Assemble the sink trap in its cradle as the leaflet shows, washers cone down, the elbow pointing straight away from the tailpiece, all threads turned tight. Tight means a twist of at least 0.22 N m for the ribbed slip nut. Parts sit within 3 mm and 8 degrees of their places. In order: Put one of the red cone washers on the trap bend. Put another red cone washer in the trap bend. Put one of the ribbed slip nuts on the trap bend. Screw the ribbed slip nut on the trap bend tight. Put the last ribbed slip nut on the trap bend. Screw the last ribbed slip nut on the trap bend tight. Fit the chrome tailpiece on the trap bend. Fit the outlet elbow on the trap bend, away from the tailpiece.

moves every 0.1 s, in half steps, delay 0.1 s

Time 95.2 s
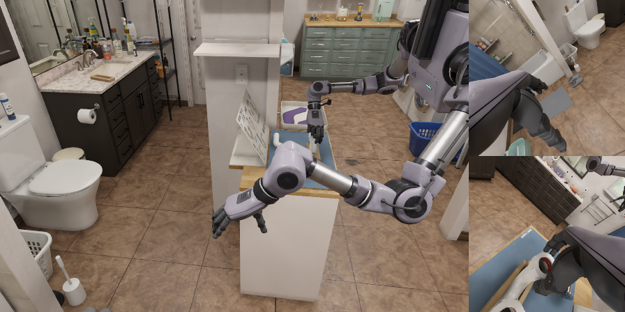C533 R601688587499600500500500400061t515509624i524585625m505585625r489540566l473538560e674622593 L503645396500600500599500486096t515512623i526395624m505394625r484394622l460398603e602625395

Rt500501500
Rt500504500i500496500m500496500
Rt500508500i499493500m500493500
Rt500510500i499490500m500490500
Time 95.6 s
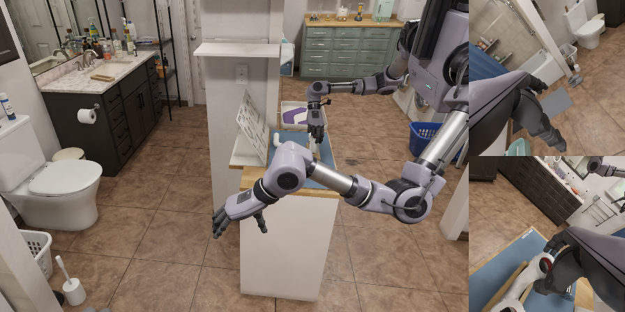C533 R601688587500600500501500400057t515511624i524583625m505583625r489540566l473538560e674622593 L503646396500600500599500486096t515512623i526395624m505394625r484394622l460398603e602625395

Rt500502500i500499500m500499500
Rt501509499i500498500m500498499r500500499l500500498
Rt502517497i500495499m500495498r500500497
Rt502519497i499492499m500492498l500500497
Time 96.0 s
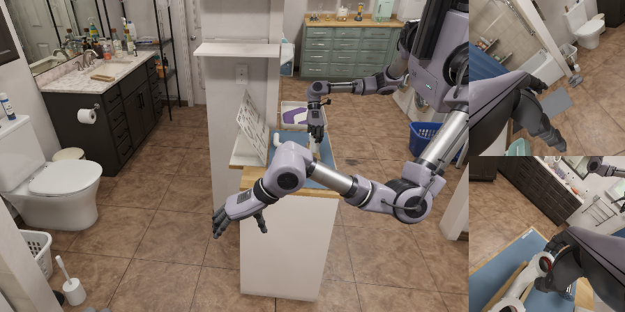C533 R601688587500600500501500400050t515515624i523579626m505580625r489540565l473538559e674622593 L503645396500600500599500486096t515512623i526395624m505394625r484394622l460398603e602625395

Rt502519497i499488498m500490498r500500497
R500500500500526500500i499487498m500490498r500500497l500500498
R501500502500568500500t502519497l500500498
R501500502500594500500r500500497l500500498
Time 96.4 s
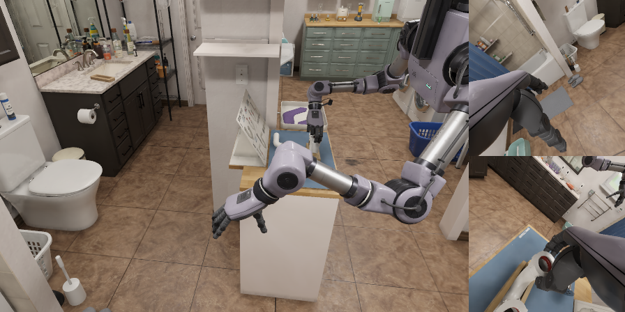C533 R601688587500600500477500403046t514517624i523578625m505577625r489540561l473538556e679617596 L503645396500600500599500486096t515512623i526395624m505394625r484394622l460398603e602625395

R501500502500600500500t503520496l500500498
R500502500500600500500r500501497l500501498
R502502499501598502500
R502502499501596504500
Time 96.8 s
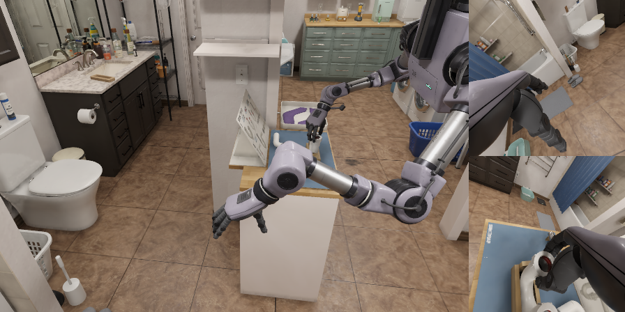C533 R601688588502600500423501436045t514517624i523578625m505577624r488541558l473538553e691609600 L503645396500600500599500486096t515512623i526395624m505394625r484394622l460398603e602625395

R501500497501596502500r500501499l500501498
R499500498501594502500
R498502501501598502500
R500502500503602501500
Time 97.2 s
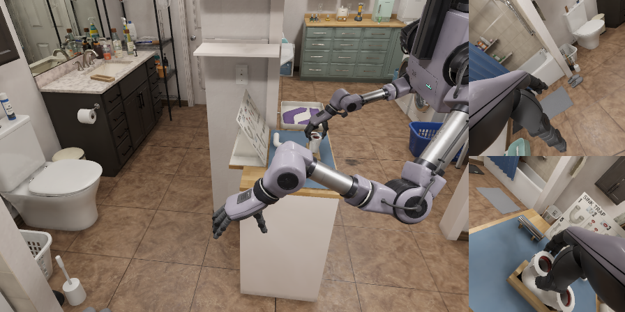C533 R601688588500600499400500503045t514517624i523578625m505577624r488542556l472539551e703617585 L503646396500600500599500486096t515512623i526395624m505394625r484394622l460398603e602625395

R500500500502600499500
R500502500502602499500
R498502501502602499500
R500502500502600499500
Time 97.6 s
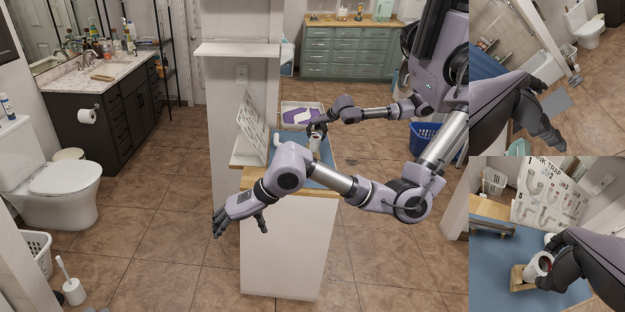C533 R601688588500600499436501577045t514517624i523578625m505576624r488542556l472540551e697635552 L503645396500600500599500486096t515512623i526395624m505394625r484394622l460398603e602625395

R500502500502602499500
R500502500501602497500
R500502500501602497500
R500502500501598497500
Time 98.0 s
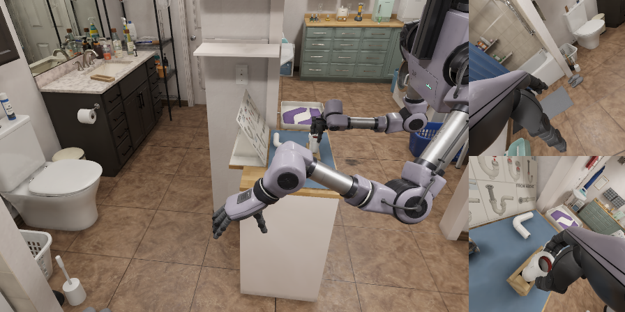C533 R601688588499600499499501600045t514517624i523578625m505576624r488542556l472540551e683642540 L503645396500600500599500486096t515512623i526395624m505394625r484394622l460398603e602625395

R500502500501598497500
R500502500501582497500t502512499i499494500m500496500
R501502502501542497500t500501500i500499500m500499500
Rt500499500i500501500m500501500
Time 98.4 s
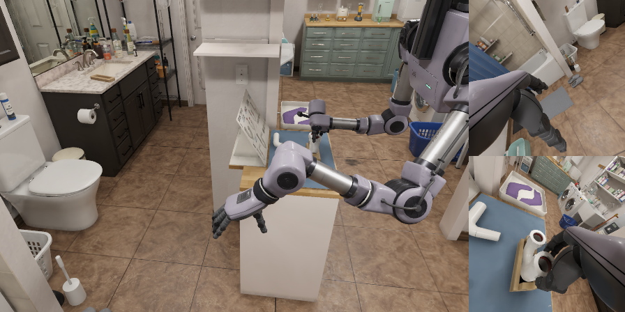C533 R601688588499600500558500581046t514516624i523578625m505577625r488542556l472540551e665644540 L503645396500600500599500486096t515512623i526395624m505394625r484394622l460398603e602625395

R502502499499502498500
Rt501500500i500502500m500502500
hold
Rt501496500i500504500m500504500
Rt501493500i501506500m500506500r500499504l500499504
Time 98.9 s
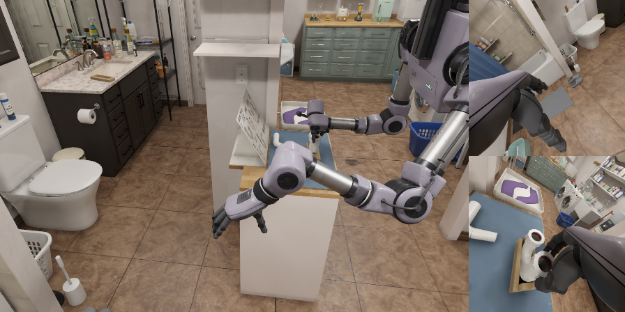C533 R601688588500600500560500580050t514514624i523580625m505578625r488542556l472540551e663644540 L503645396500600500599500486096t515512623i526395624m505394625r484394622l460398603e602625395

Rt501494500i500504500r500498506
Rt501498500r500498506l500499505
Rm500502501r500499505l500499505
Rr500500504
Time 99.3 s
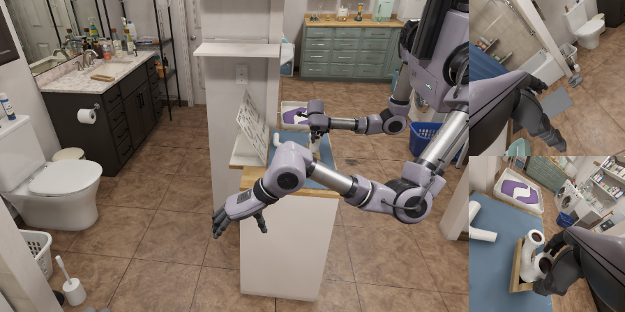C533 R601688588500600500560500580061t515508624i524585625m505584625r489540563l473538556e663644540 L503645396500600500599500486096t515512623i526395624m505394625r484394622l460398603e602625395

R500500500500480500500
R498500501500442500500l500500501
R500502500500412500500
R502500499500402500500
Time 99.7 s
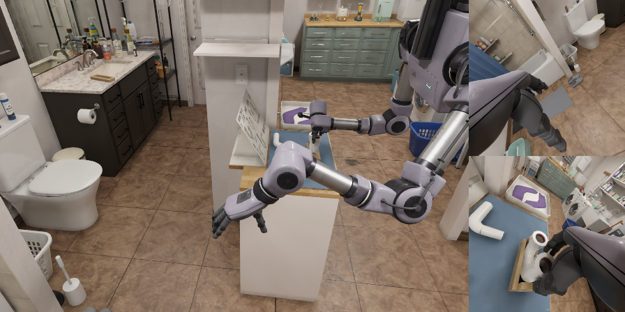C533 R601688588500600500542500591061t515508624i524585625m505585626r489540566l473538559e668644539 L503645396500600500599500486096t515512623i526395624m505394625r484394622l460398603e602625395

R500498500501400502500
R500500500501400502500
R500500500501400502500
R500498500499402503500
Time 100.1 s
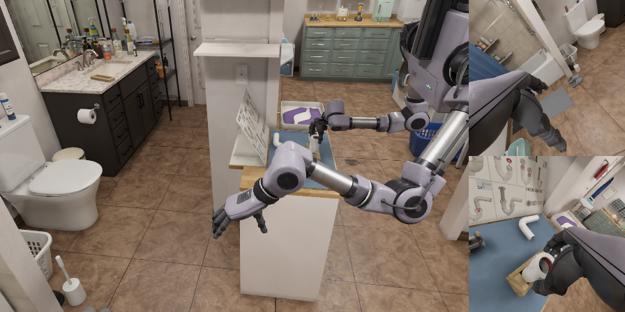C533 R601689588501600500468500595061t515508624i524585625m505585626r489540566l473538559e688640542 L503645396500600500599500486096t515512623i526395624m505394625r484394622l460398603e602625395

R500498500499398503500
R500498500499400503500
R500498500498400501500
R500498500498398501500
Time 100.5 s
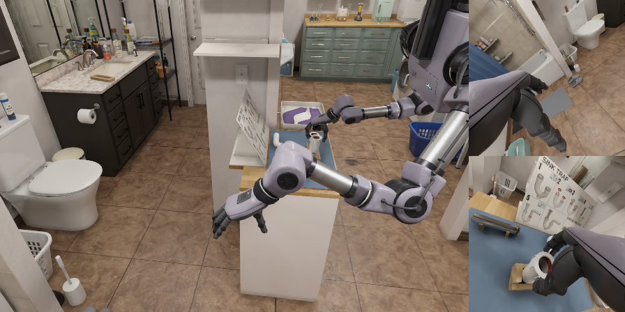C533 R601689588500600501412500548061t515508624i524585625m505585626r489540566l473538559e702630563 L503646396500600500599500486096t515512623i526395624m505394625r484394622l460398603e602625395

R500500500496400501500
R502500499496402501500
R500498500498406501500
R501498502497404499500
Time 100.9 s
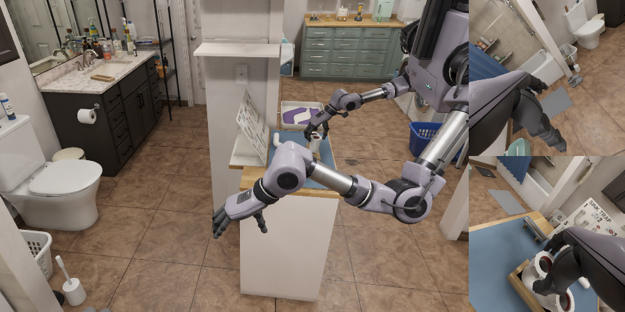C533 R602689587500600501406500466061t515508624i524585625m505585626r489540566l473538559e698611594 L503646396500600500599500486096t515512623i526395624m505394625r484394622l460398603e602625395

R498498501497404499500
R497496499497400499500
R499496498497400499500
R499498498497402499500
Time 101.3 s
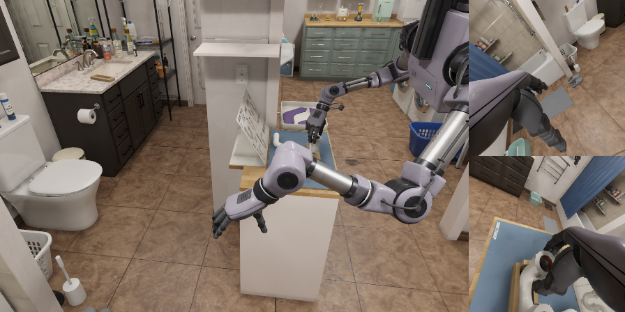C533 R601689587500600501445501416061t515508624i524585625m505585626r489540566l473538559e687612599 L503646396500600500599500486096t515512623i526395624m505394625r484394622l460398603e602625396

R499498498497412499500
R499498498497448499500
hold
hold
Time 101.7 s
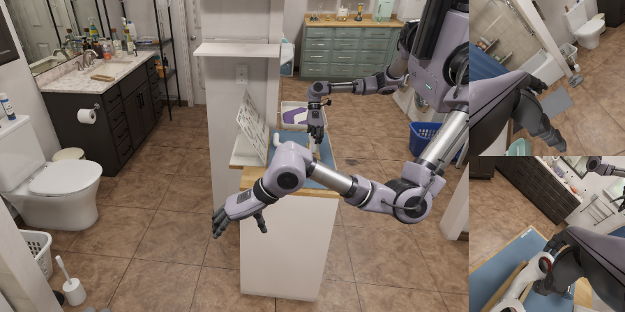C533 R601689587499600500502500400061t515508624i524585625m505585626r489540566l473538559e673622593 L503645396500600500599500486096t515512623i526395624m505394625r484394622l460398603e602625395

hold
Rt500503500i500497500m500497500
Rt500507500i499494500m500494500
Rt500510500i499491500m500491500
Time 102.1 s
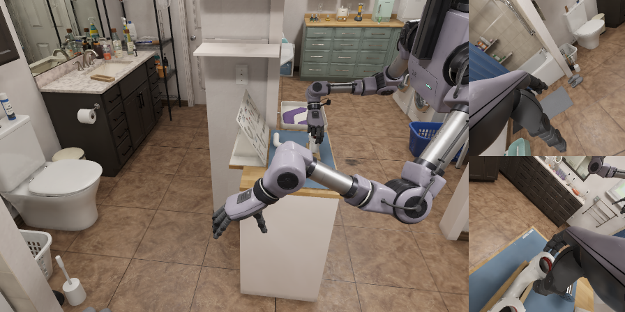C533 R601688587500600500502500400059t515510624i524583625m505584626r489540566l473538559e673622593 L503646396500600500599500486096t515512623i526395624m505394625r484394622l460398603e602625395

Rt500505500i500495500m500495500
Rt500499500i500501500
Rt500506500i500498500m500497499
Rt501515498i500494499m500494498r500500497l500500498
Rt501522496i499489498m500491497
R500500500500512500500i499490499r500500497l500500497
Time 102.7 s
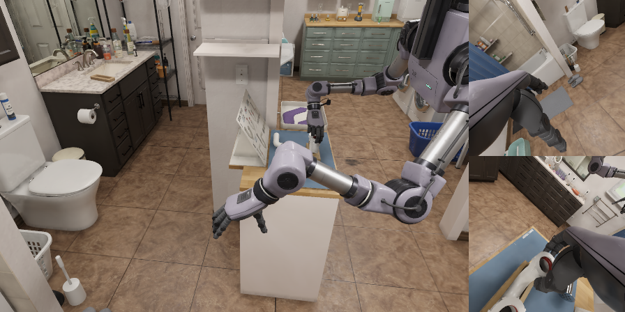C533 R601688587500600500502500400049t515514625i523578625m505578625r489540565l473538559e673622593 L503645396500600500599500486096t515512623i526395624m505394625r484394622l460398603e602625395

R500500500500550500500t502521497i499489499m500489498r500500497
R502500499500584500500l500500498
R502500499500598500500r500500497l500500498
R500502500500600500500
